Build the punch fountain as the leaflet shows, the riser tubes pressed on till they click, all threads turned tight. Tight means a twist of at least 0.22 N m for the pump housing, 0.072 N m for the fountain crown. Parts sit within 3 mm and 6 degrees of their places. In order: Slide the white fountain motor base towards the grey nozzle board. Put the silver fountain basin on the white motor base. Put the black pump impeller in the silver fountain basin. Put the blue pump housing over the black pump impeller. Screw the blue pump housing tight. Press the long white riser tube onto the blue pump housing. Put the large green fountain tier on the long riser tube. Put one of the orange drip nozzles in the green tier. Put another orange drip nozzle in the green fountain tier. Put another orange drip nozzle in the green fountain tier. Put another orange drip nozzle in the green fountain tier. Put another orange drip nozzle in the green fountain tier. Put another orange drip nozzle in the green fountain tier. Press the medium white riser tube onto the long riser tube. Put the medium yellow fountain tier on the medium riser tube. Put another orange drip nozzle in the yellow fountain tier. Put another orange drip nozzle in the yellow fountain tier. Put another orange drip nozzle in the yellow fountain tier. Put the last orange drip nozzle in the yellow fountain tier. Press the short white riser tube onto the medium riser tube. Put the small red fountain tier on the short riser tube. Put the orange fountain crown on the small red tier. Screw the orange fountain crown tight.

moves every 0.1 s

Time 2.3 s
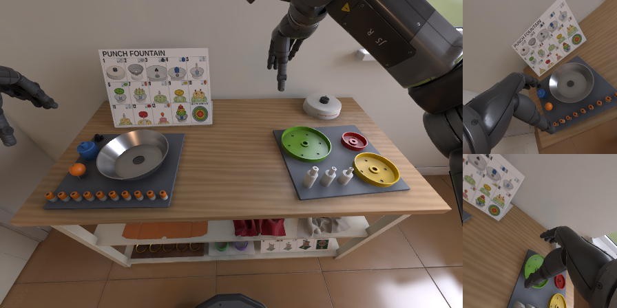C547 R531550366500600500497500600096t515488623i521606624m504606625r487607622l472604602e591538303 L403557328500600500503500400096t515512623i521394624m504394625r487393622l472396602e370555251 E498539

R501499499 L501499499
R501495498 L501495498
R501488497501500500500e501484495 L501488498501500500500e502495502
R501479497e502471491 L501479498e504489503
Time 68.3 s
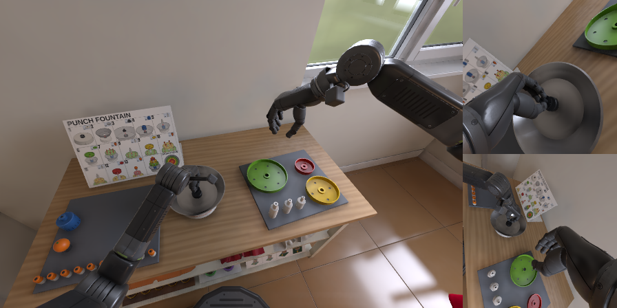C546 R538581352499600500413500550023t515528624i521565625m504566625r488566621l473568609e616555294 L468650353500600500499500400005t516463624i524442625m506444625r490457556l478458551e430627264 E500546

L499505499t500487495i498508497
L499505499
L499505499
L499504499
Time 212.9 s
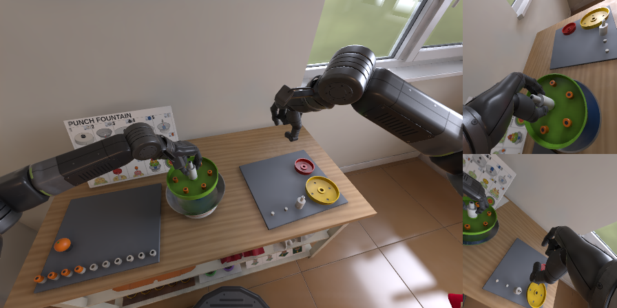C545 R538581353499600500466499594025t516519606i516575608m506544575r490541566l479539559e613560298 L468624355500600501438501421022t515472624i524435625m505435624r490458556l478458551e389576290 E500546

L499499500
hold
hold
hold
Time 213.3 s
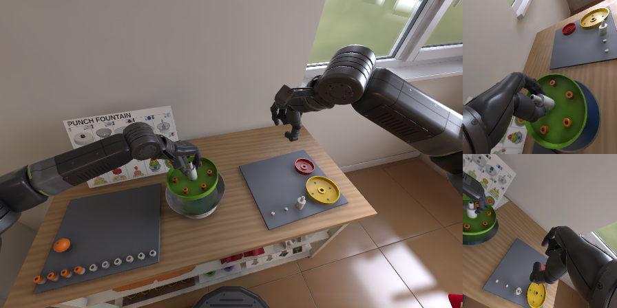C546 R538581352499600500466500594025t516519606i516575608m506544575r490541566l479539559e613560297 L468623354500600500438500421022t515472624i524435625m505435625r490458556l478458551e389575289 E500546

hold
hold
L499498500
L499497500
L499496500
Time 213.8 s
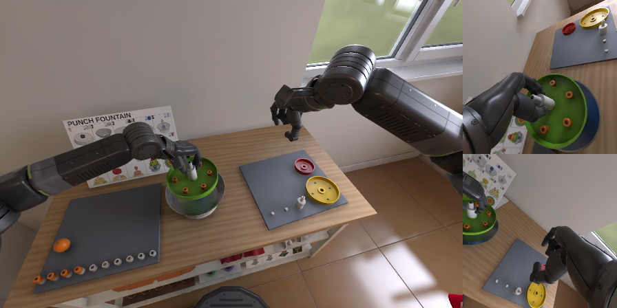C546 R538581352499600500466500594025t516519606i516575608m506544575r490541566l479539559e613560297 L468623354500600500438500421022t515472624i524435625m505435625r490458556l478458551e389575289 E500546

L499494500
L500499499
hold
L499498499500500500500
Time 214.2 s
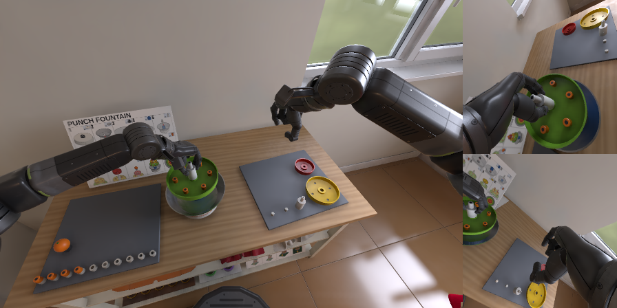C546 R538581352499600500466500594025t516519606i516575608m506544575r490541566l479539559e613560297 L468623354500600500438500421022t515472624i524435625m505435625r490458556l478458551e389575289 E500546

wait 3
Lt503470488m500515494r499499500
L499499500t501485496i499507498m500507498r500499500
Lt500501500i500499500m500501500r500501500
Lm500499500r500501500
Lt500501500i500499500m500498500
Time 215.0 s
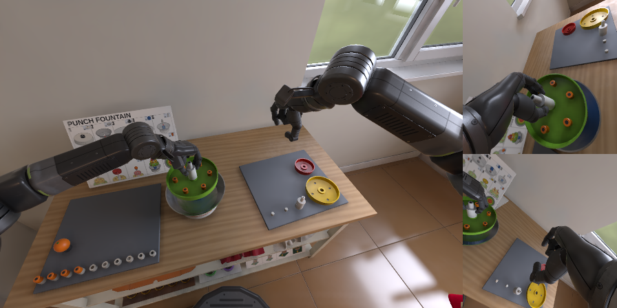C546 R538581352499600500466500594025t516519606i516575608m506544575r490541566l479539559e613560297 L468623354500600500438500421026t516474625i524433625m505433625r490458556l478458551e389575289 E500546

Lt500501500i500498500m500498500
Lt499503500i500497500m500497500
Lt499507500i500493500m500494500r500501504l500501501
Lt499505500i500495500m500495500l500502505
Lm501497500r500501507l500501504
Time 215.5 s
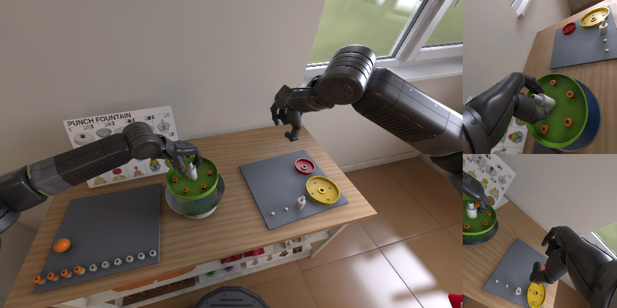C546 R538581352500600500466500594025t516519606i516575608m506544575r490541566l479539559e613560297 L468623354500600500438500421038t515480625i524427625m506427626r490459559l478460552e389575289 E500546

Ll501501506
L500492499r500500504
L500482499t500499500r500500502l501501504
L498470499r500500502l500500502
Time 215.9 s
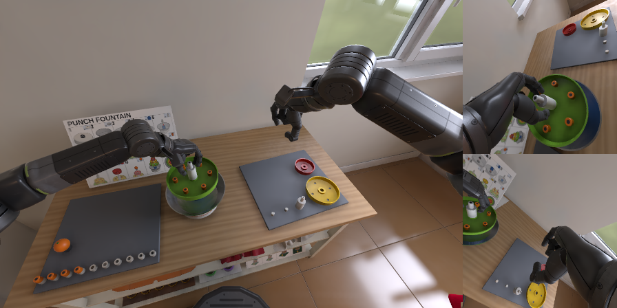C546 R538581352500600500466500594025t516519606i516575608m506544575r490541566l479539559e613560297 L468620354500600500438500421039t515480625i524426625m506427626r490460564l479461558e389574289 E500546

Rt500499500i500501500 L494463499
R505506500500499500500 L482469498r500500501
R513517501500498500500 L466485498
R523529502500497500500 L456505497500501501500
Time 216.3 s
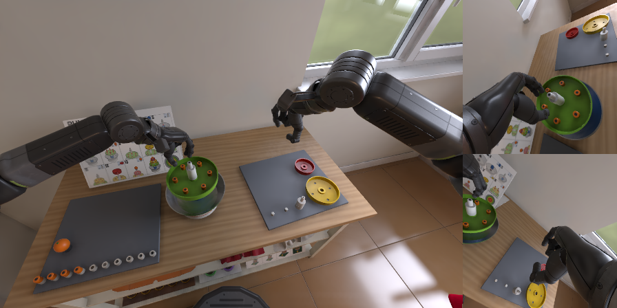C546 R540584353500600500464500593026t517519606i516576608m506544575r490541566l479539559e615562295 L460609353500600500438500421038t515479625i524426625m506427626r490460566l478461559e384569286 E500546

R530537504500496500500 L455522498
R534543505500496500500 L456533498500501500500
R535544505500496500500 L457535498500502500500
R536545505501496500500 L457534498
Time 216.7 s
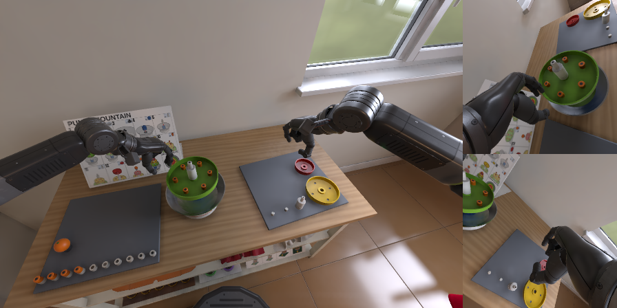C546 R554602355500600500459500591026t517519606i516576608m506544575r490541566l479539559e624569284 L441621353500600500437500423038t515479625i524426625m506427626r490460566l478461559e377570274 E500546

R534543505501495500500 L461531497
R535545505500495500500 L468525497e494499488
R534544505500496500500 L478517498500501500500
R535544505500496500500e506506486 L487509499
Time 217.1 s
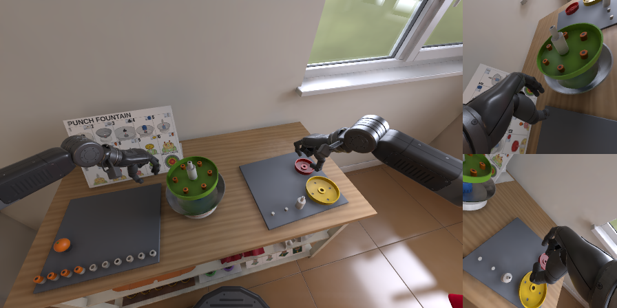C546 R568621358500600500453500588026t517519606i516576608m506544575r490541566l479539559e628573275 L428632353500600500436500423038t515479625i524426625m506427626r490460566l478461559e374570268 E500546

R534543505501496500500e504505489 L496503500500500500500
R535545505501495500500
R535545505500495500500 L501499499
R535544505500496500500
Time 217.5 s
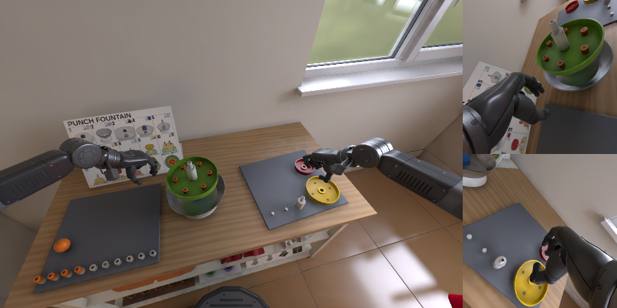C546 R582640360500600500447500585026t517519606i516576608m506544575r490541566l479539559e629576272 L427633353500600500436500423038t515479625i524426625m506427626r490460566l478461559e374570268 E500546

R534544505501496500500
R532542505501495500500
R530539505501495499500
R524531504
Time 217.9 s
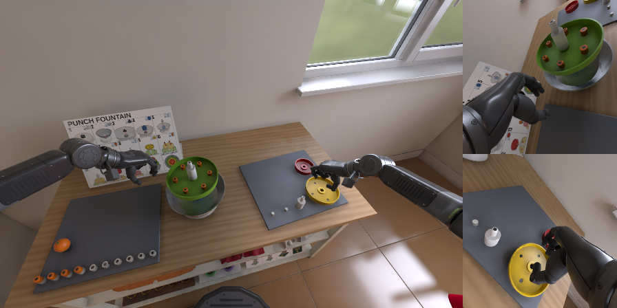C546 R596658363499600500441500581026t517519606i516576608m506544575r490541566l479539559e625584273 L427633353500600500436500423038t515479625i524426625m506427626r490460566l478461559e374570268 E500546

R517521502500498499500
R509510500
R504504499
hold
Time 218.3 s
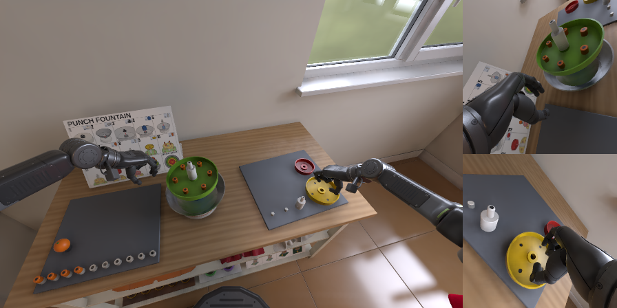C546 R601664363500600500440500580026t517519606i516576608m506544575r490541566l479539559e622587274 L427633353500600500436500423038t515479625i524426625m506427626r490460566l478461559e374570268 E500546

R500499500
hold
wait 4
R499498499
hold
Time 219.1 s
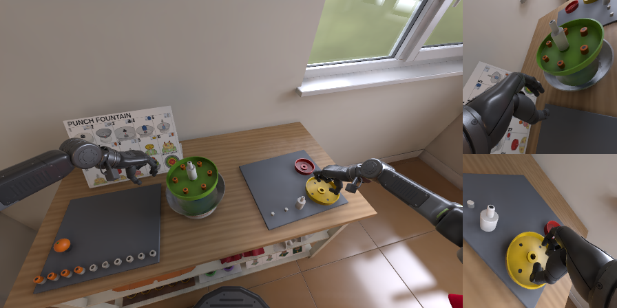C546 R601664363500600500440500580026t517519606i516576608m506544575r490541566l479539559e622587274 L427633353500600500436500423038t515479625i524426625m506427626r490460566l478461559e374570268 E500546

hold
R500500499
R499507499
R498515500500499501500
R499518500
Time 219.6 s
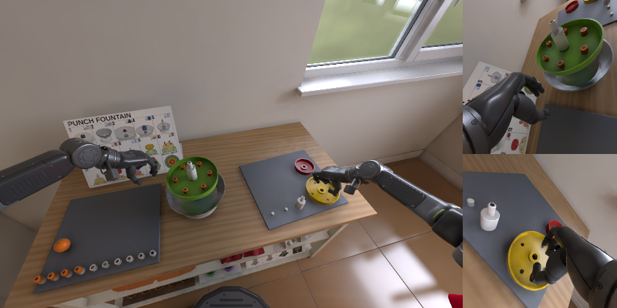C546 R600667363500600500440500580026t517519606i516576608m506544575r490541566l479539559e621589275 L427633353500600500436500423038t515479625i524426625m506427626r490460566l478461559e374570268 E500546

R500517499t500502500i500497500
R500513499t500504500i500495500
R499509499
R500504499t500503500i500495500
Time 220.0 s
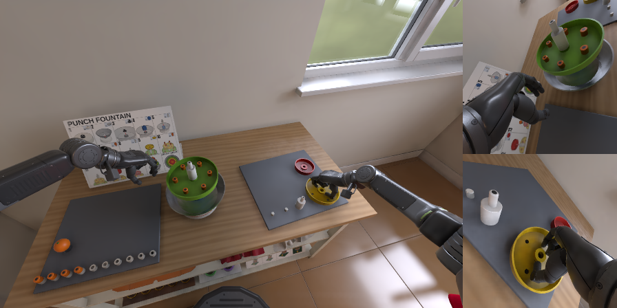C546 R600674363499600500439500579021t516522606i517571608m506544575r490541566l479539559e618593276 L427633353500600500436500423038t515479625i524426625m506427626r490460566l478461559e374570268 E500546

R500502499i500495500
Ri500495500
Rt501503500i501495500
Rt501504500i501496500
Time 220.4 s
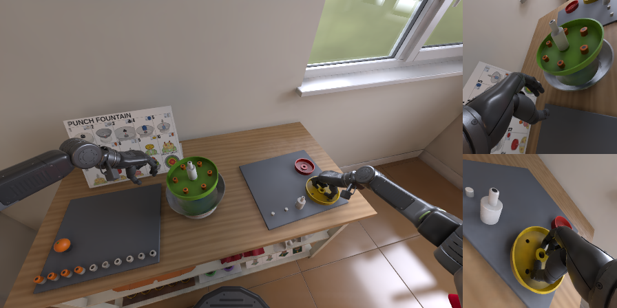C546 R600674364499600500439500579016t517524606i518566607m506544575r490541566l479539559e617593276 L427633353500600500436500423038t515479625i524426625m506427626r490460566l478461559e374570268 E500546

Rt500501500i500499500m500500499
Rt500504498i500496498m500500497r500500498l500500499
Rt500507498i501493497r500500497l501500497
R500498499t501508497i502492496m500500497
R498489499t501509497i502490496m500500497r500500497l501501497e507491498
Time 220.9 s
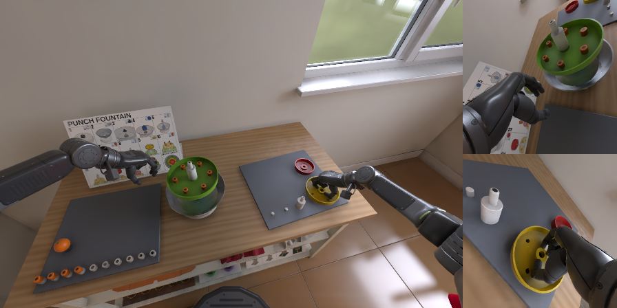C546 R600674363500600500439500579014t517525606i518566607m506544572r490541563l479539557e618593276 L427633353500600500436500423038t515479625i524426625m506427626r490460566l478461559e374570268 E500546

R494478499m500500497r500500497l501500497
R482466499m500500497l500500498
R469460497500501500500m500500497r500500497l500500498
R459458496
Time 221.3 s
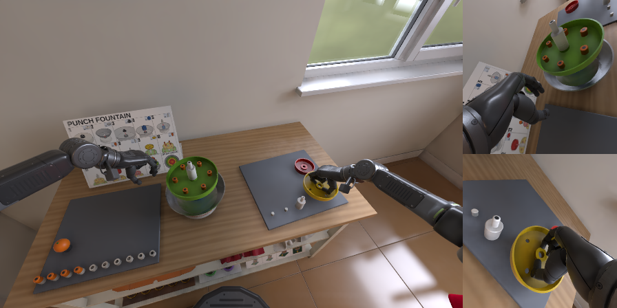C546 R593662363500600500440500580014t517526607i518566607m506544568r490540560l479539554e623586274 L426633353500600500436500423038t515479625i524426625m506427626r490460566l478461559e374570268 E500546

R455462496m500500497r500501497l500501498
R451466496500501500500
R451469496m500500497l500501498
R449472496m500501498r499501499e494495513
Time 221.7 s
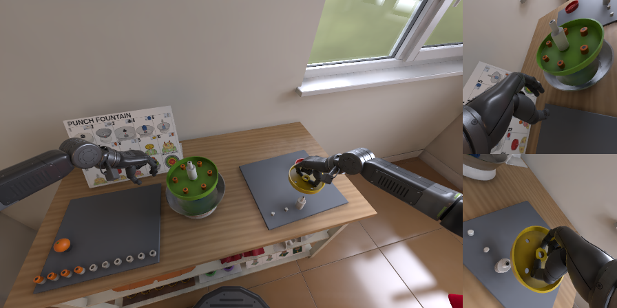C546 R573648361500600500441500580014t518526607i518566607m506544565r491541557l479540552e624581276 L427633353500600500436500423038t515479625i524426625m506427626r490460566l478461559e374570268 E500546

R447475496500501501500e490498517
R446476495
R447476495500501500500t500509496m500501499r500501499l500501500
R447475495500501500500
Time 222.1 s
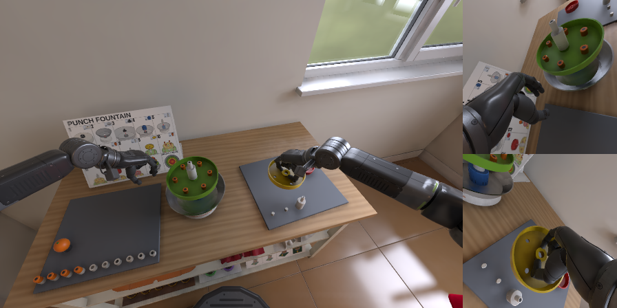C546 R551638360500600500442500581015t518526607i518566607m506545563r490542556l478541551e619581284 L427633353500600500436500423038t515479625i524426625m506427626r490460566l478461559e374570268 E500546

R447475495
R447475495500501500500
R447476495
R447476495e467498528
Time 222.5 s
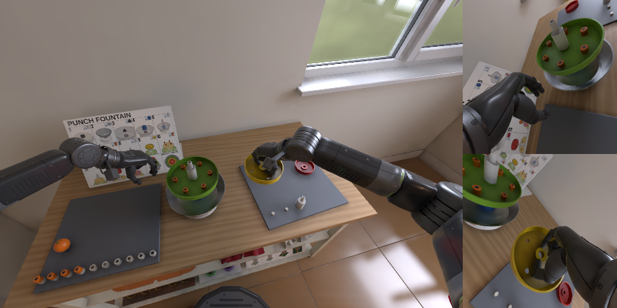C546 R529628358500600500443500582015t517526607i518566607m506545562r490543556l478542551e608583294 L427633353500600500436500423038t515479625i524426625m506427626r490460566l478461559e374570268 E500546

R447475495500501500500e464496528
R448475495e462495526
R448476495e459495525
R447477495500501500500e456493523
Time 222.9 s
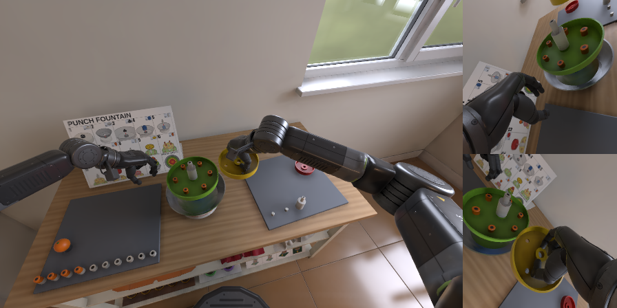C546 R506618357500600500444500583015t517526607i518566607m506545562r490543556l478542551e592581305 L427633352500600500436500423038t515479625i524426625m506427626r490460566l478461559e374570268 E500546

R446479494e452493521
R446482495e451493517
R446487495501501500500e449493514
R449492495e450493510
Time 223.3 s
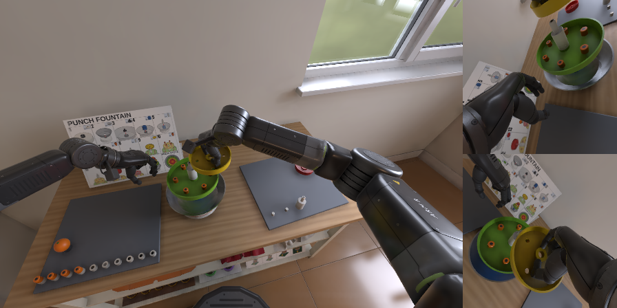C546 R483611355501600500445501583015t517526607i518566607m506545562r490543556l478542551e572578313 L427633352500600500436500423038t515479625i524426625m506427626r490460566l478461559e374570268 E500546

R455496495
R470502496500501501500
R485507498
R496507499
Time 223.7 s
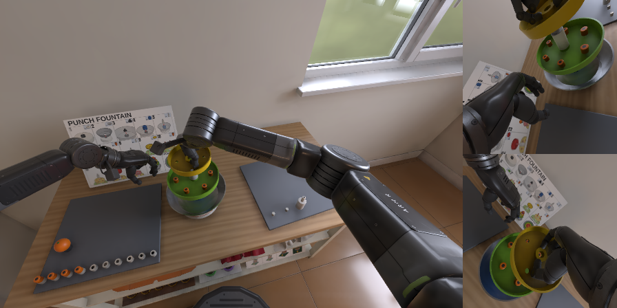C546 R470613354501600500446501584015t517526607i518566607m506545562r490543556l478542551e559578314 L427633352500600500436500423038t515479625i524426625m506427626r490460566l478461559e375570268 E500546

R500503499
R501500499
hold
hold
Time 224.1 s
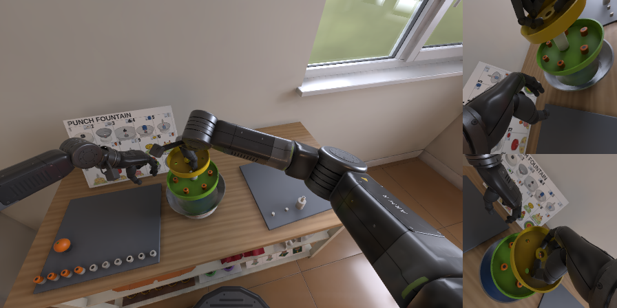C546 R469614354500600500446500584015t517526607i518566607m506545562r490543556l478542551e558578314 L427633352500600500436500423038t515479625i524426625m506427626r490460566l478461559e375570268 E500546

hold
hold
R503499499
hold
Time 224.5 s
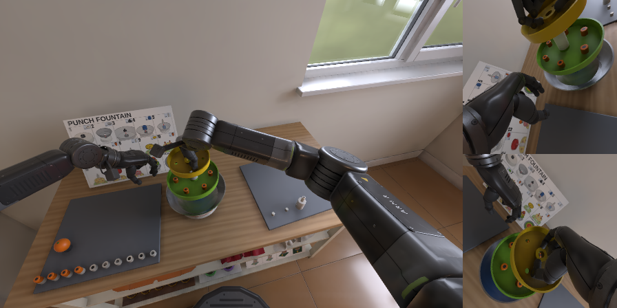C546 R469614354500600500446500584015t517526607i518566607m506545562r490543556l478542551e559578314 L427633352500600500436500423038t515479625i524426625m506427626r490460566l478461559e375570268 E500546

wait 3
R501499499
hold
hold
R500500499500499500500
R499501500500498500500
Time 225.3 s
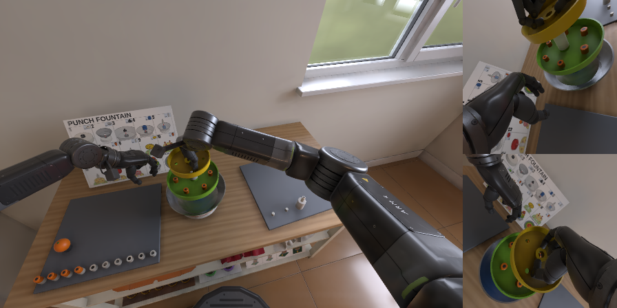C546 R469614354500600500445500583015t517526607i518566607m506545562r490543556l478542551e559579314 L427633352500600500436500423038t515479625i524426625m506427626r490460566l478461559e375570268 E500546

R499503500
R500503500
R501504499
R501505499
